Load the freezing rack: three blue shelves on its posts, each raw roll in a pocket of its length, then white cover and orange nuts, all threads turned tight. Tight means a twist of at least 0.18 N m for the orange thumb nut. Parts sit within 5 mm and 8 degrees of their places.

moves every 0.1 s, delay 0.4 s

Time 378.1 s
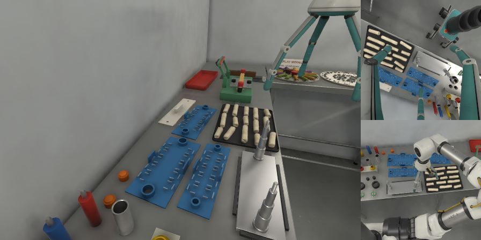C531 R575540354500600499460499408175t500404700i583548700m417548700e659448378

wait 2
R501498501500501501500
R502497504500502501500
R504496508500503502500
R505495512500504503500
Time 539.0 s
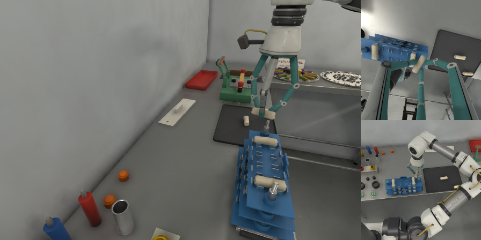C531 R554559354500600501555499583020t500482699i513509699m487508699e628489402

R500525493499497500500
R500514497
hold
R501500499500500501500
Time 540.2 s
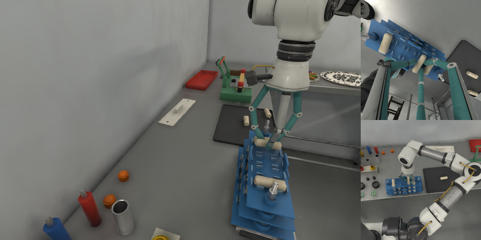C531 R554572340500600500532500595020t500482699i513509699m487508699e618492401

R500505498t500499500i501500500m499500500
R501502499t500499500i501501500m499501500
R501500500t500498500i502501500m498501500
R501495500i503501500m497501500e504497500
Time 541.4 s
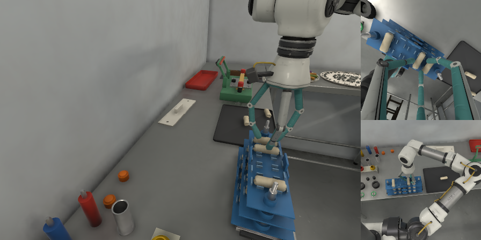C531 R554569341500600500530500595038t500474700i522513700m479513699e619490401

R524504545502524497500
R524508545502525497500
R523511545502525497500
R524513544502525497500
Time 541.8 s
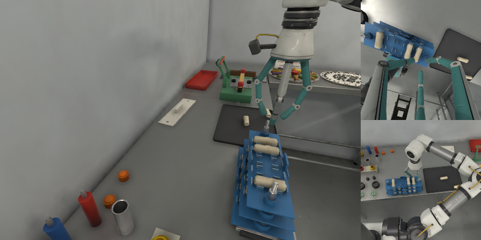C531 R561559354502600501551498586038t500474700i522513700m478512699e634490404

R523515544502524497500
R523516544502524498500e534519501
R523517544502524498500e531516499
R523517543503525498500
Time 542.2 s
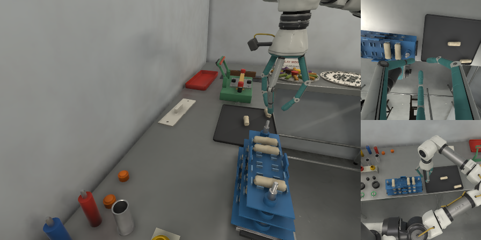C531 R568562368505600501571496571038t500474700i522513700m478512699e644495406

R523518543502524497500
R523518543502524497500
R523518543502524497500
R523518543502525497500
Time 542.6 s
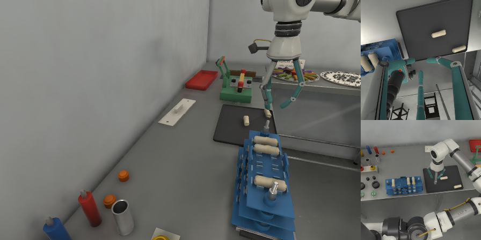C531 R575567384508600501588493548038t500474700i522513700m478512699e655502407

R523518543502525497500
R523519544502524497500
R523520544503523498500
R523522543502519498500
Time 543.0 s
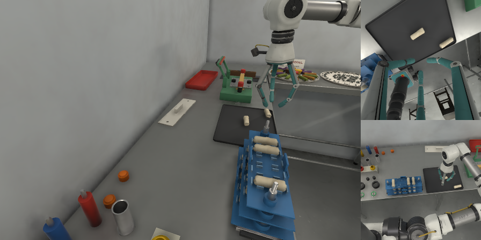C531 R582574399511599499597489521038t500474700i522513700m478512699e663507406

R522523540502514499500
R516521529
R509517516
R504510505
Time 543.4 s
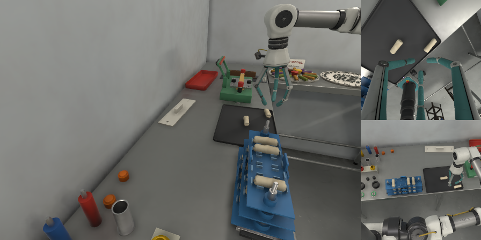C531 R590580414514599497599485493038t500474700i522513700m478512699e668512405

R501504500
hold
hold
hold
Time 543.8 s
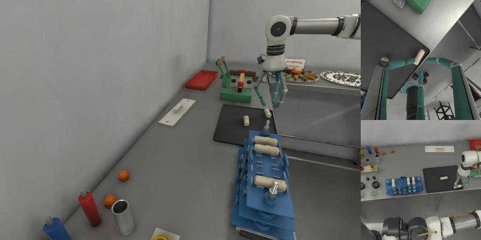C531 R595588425515599497597485481038t500474700i522513700m478512699e671514405

R500503498
R500507498
R500516499
R500521499
R501520499
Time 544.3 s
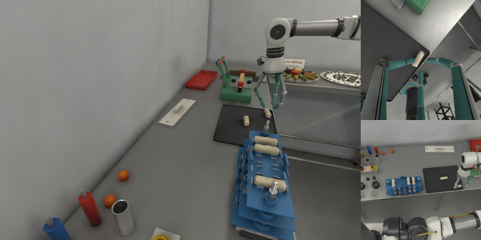C531 R596589426515599497597485481038t500474700i522513700m478512699e671515405

R501515498
hold
hold
R500500499
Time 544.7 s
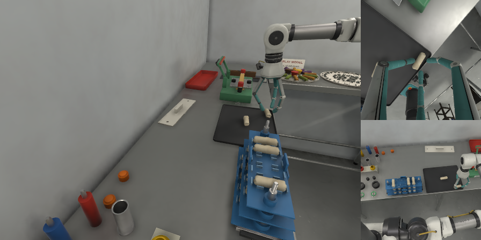C531 R596595426515599497597485481038t500474700i522513700m478512699e671515405

Rt500503500i497498500m502499500
Rt500505500i495497500m504498500
Rt500505500i495497500m504498500
Rt500505500i495497500m504498500
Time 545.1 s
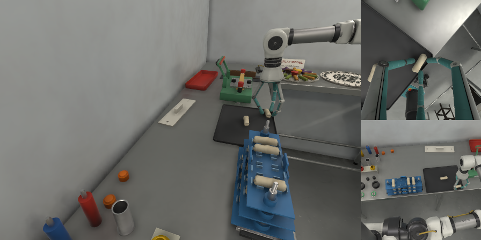C531 R596598426515599497597485481038t500474700i522513700m478512699e671515405

Rt500501500m504498500
Rt500504499i494497498m504497499
R501497499t500505498i494496497m504496498
R501492499t500508498i494496498m505496498
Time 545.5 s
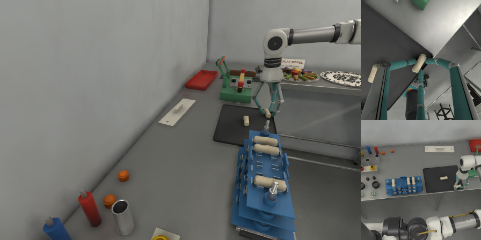C531 R596598426515599497597485481030t500479700i518510700m482511699e671515405

R500485498i497496499m504497499
R498472494500499500500i498495499m503497499
R495461487500497500500t500505499m502496499
R488455474500492500500i495496499m504497499
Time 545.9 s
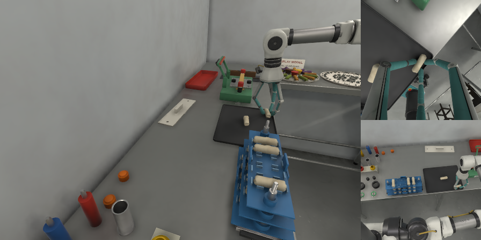C531 R596598426515599497597485481023t500480699i514509699m485509699e671515405

R482456462500486500500
R477462453500481499500
R476467450500477499500
R476472448500476499500
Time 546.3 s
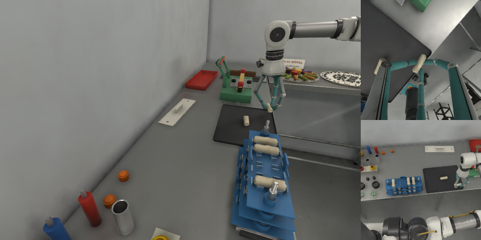C531 R595589424515599497597485483022t500481699i514508699m486509699e671515405

R476474447500475500500
R476476446500475500500
R475478446499475500500
R475479446499476500500e469469499
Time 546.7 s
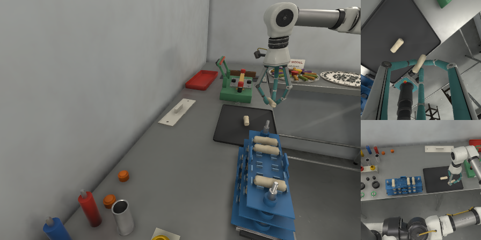C531 R588577409515599501599484504020t500481699i512509699m487509698e666511406

R475480446499476500500e467466498
R475480446500476500500e464466496
R476481445500476500500e461473495
R474483446499476500500
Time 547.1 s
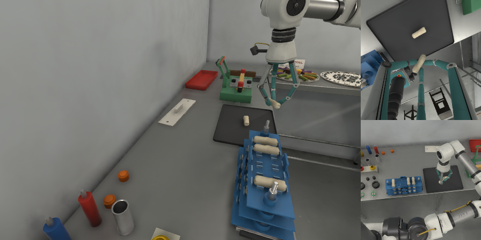C531 R580570392515599506593484532020t500481699i512509699m487509698e657507407

R474483446499475500500
R475485445499475500500
R475487444500475500500e454480487
R475490444500476500500e454479484
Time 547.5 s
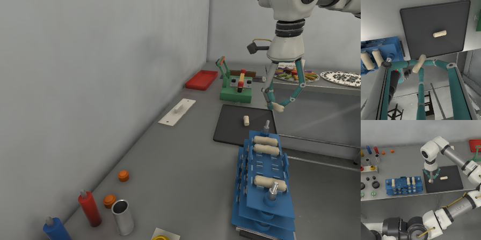C531 R571564374513599510581484557020t500481699i512509699m488509698e644495406

R474492444500476500500
R474498443499476500500
R474506445499478500500
R478518453499483500500
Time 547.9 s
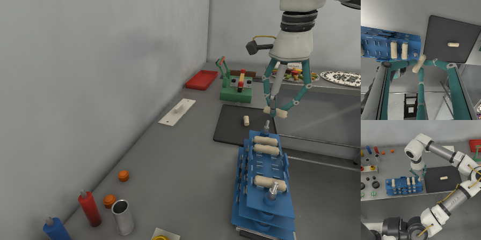C531 R563559356510599513561484578020t500481699i512509699m488509698e628487402

R484528465499489501500e467506487
R492529479
R497523490
R500513496
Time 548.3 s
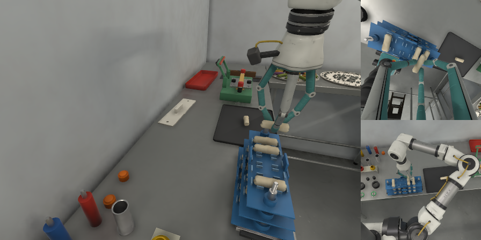C531 R554559338507599515538484591020t500481699i512509699m488509698e610481394

R501506499500500500500
hold
hold
hold
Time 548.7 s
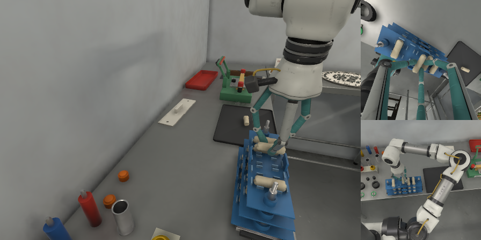C531 R551568331505599515532484594020t500481699i512509699m488509698e601483390

R499504499500498500500
R498510498
R498514498500498500500
R499515498i497497498
R500511499t500502499i500498499m499499500
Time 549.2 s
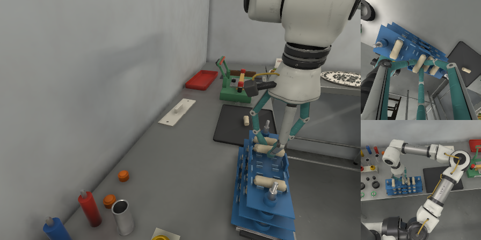C531 R551569331505599515532484594020t500481699i512509699m488509698e600484390

R501507499t500497500i506502500m494502501
Rt500494500i510504501m491504501
R501499499t500494500i510504501m491504501
R501493499i505502500m495502500
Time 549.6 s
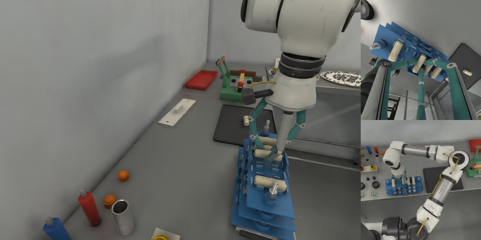C531 R550573331505599515530485594020t500481699i512509699m488509698e599486390

R501485499t500499500
R501472502500501500500
R502461507500503501500e517485502
R505460519500509501500
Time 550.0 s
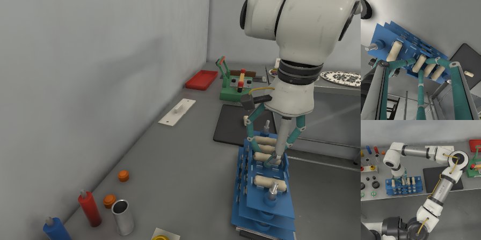C531 R550575331505599515530485594035t500476699i520512699m479512699e599487390

R508466531500516502500
R511479540499521502500
R512489544499524502500
R512497545499525502500e542512519
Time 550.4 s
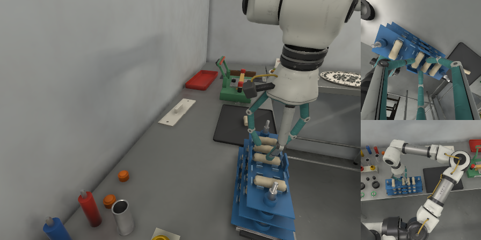C531 R550568332505599514531485594038t500474699i522512699m478513699e601484391

R511501545499525502500e540512516
R511504544499525502500
R511507544499524502500
R511509544499524502500
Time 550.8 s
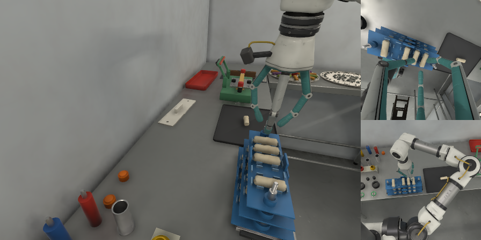C531 R553560344505599512550487586038t500474699i522512699m478513699e613483396

R511511544500524503500
R512512543500525503500
R511513542500525503500
R511513542499525502500e530515505
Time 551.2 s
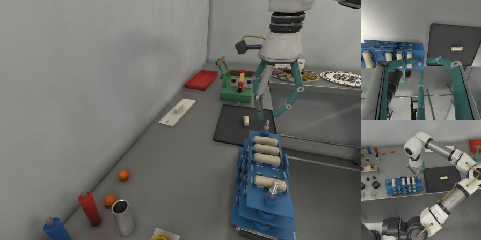C531 R556561359506599509573490568038t500474699i522512699m478513699e626488402

R511513542499524502500
R511513543499524502500
R511514542499524503500
R511516542499525503500
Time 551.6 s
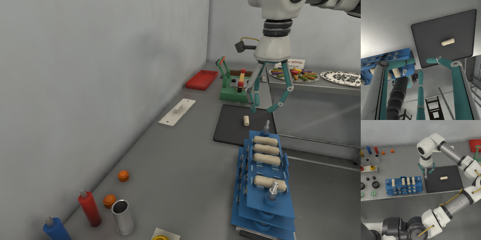C531 R560565374505600506589493545038t500474699i522512699m478513699e638494405

R511518541500525503500
R511520539500525502500
R510524538500524502500
R509531534499520502500
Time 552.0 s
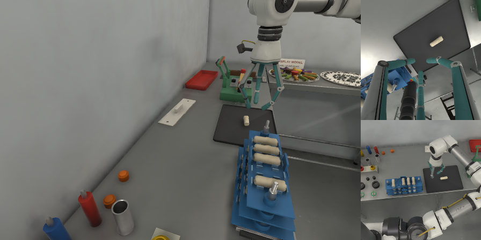C531 R563570388504600503598496518038t500474699i522512699m478513699e647499407

R508537528500515502500e511512501
R506534518500509501500e506508501
R503525508
R501514501
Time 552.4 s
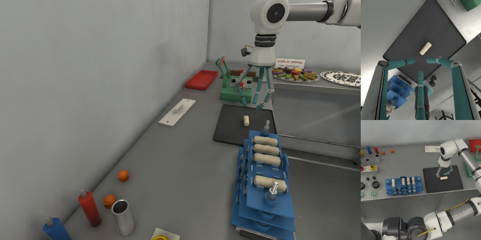C531 R566577402501600501599499489038t500474699i522512699m478513699e654505407

hold
hold
hold
R501506499500501500500
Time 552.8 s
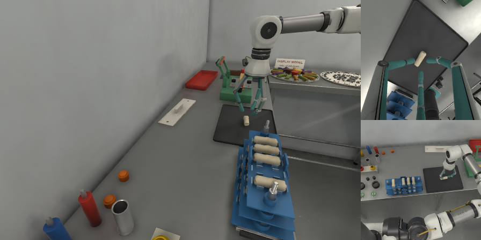C531 R568589410500600500597500476038t500474699i522512699m478513699e656508407

R501514500
R502521500
R501521500t500502500i498499500m502499500
R501516499t500505500i496498500m504498500
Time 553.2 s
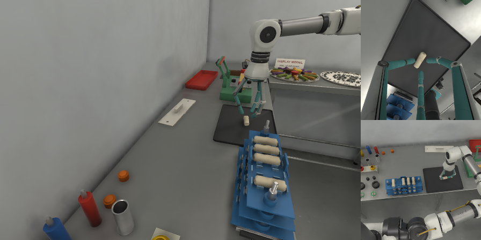C531 R567591410500600500597500475038t500474699i522512699m478513699e656508407

R500509499
Rt500505500i496498500m504498500
Rt500501500i497498500m504498500
Rt500499500i501500500
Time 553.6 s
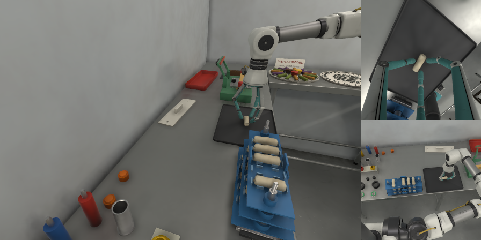C531 R568598411500600500597500475034t500477699i520511699m479512699e656510407

R501498498t500504499i497497499m503497499
R501493498t500506498i495497498m504497498
R500485497m504497498
R499474493501501501500t500505499i496497499
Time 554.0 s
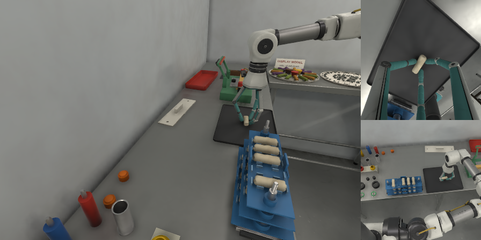C531 R568599411500600500597500475028t500479700i517510699m483510699e655510407

R497465485501503500500t500505499
R494460472500509500500
R491460461500515500500i497497499e492487499
R489464455500520500500e489485499
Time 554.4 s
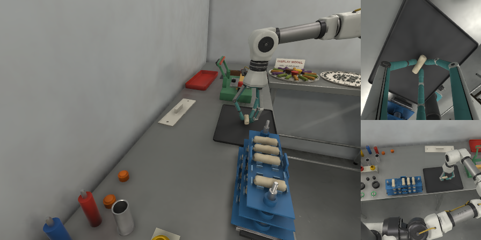C531 R568597410500600500597500475024t500481699i515510698m485510698e656510407

R489468454500523500500
R490472454500525500500
R489473455500525500500
R490473454500525500500
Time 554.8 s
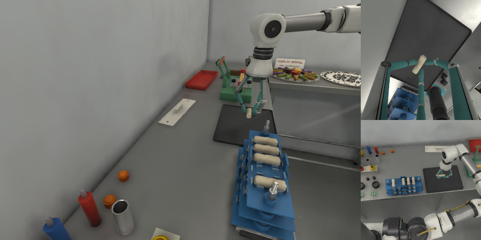C531 R566584402500600500593501464023t500481699i514510699m485510698e655507407

R489473454500525500500
R489474454500525500500e476480496
R489475454500525500500e475479495
R489476453500525500500e475477494
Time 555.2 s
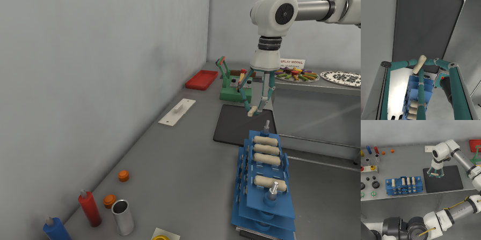C531 R562575387500600501580501440022t500482699i514509699m486509698e650502407

R489477453500525500500
R489478453500525500500
R489479452500525500500
R489480452500525501500
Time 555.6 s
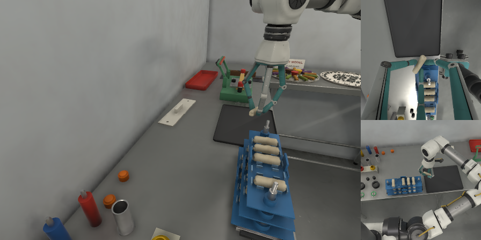C531 R559567372500600502559502420022t500482699i514509699m486509698e642495406

R489481451500525501500e472477487
R489484450499525501500e470477484
R488487449500525500500
R488492449500525500500
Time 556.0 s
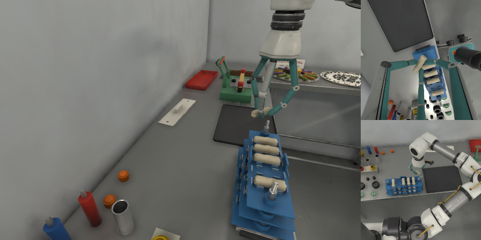C531 R555560356500600502534502406022t500482699i514509699m486509698e631487402

R487498449500525500500
R488509451500525500500
R489521455499524501500
R492535465499520501500e470500485
